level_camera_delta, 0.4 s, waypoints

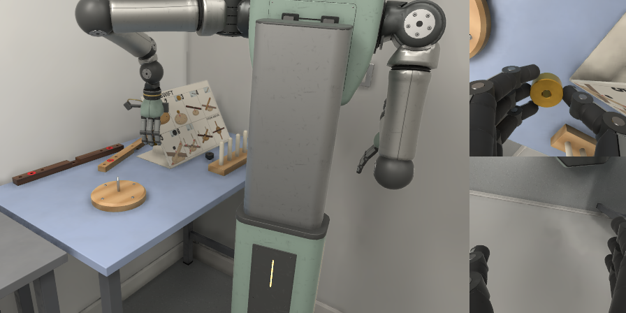R 540 572 1277, 0 100 1, -94 0 34, 126, tips 0 -75 145, 23 74 147, 0 74 147, -23 74 147. L -257 510 1323, 0 100 0, 8 0 100, 31, tips 0 24 146, 23 -17 146, 0 -25 147, -23 -17 146. Base. Camera 1477, 2 39 92, 100 -5 0

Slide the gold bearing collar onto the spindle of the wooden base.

R500500499500500500500 L447507386500446500485t500494499i500500500m500510497r500500500 B500500500
